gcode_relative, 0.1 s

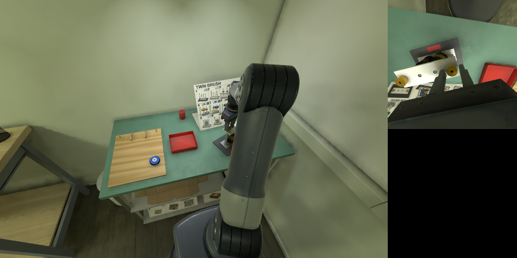R 492 -202 991, -1 0 -100, -38 93 1, 34. Base. Head -16 46. Camera 19 131 1543, 67 -19 -72, -28 -96 0

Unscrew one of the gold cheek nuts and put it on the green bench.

G91 G1 X-0.3 Y0.3 Z-0.5 A0.0 B0.0 C-3.6 S16.3
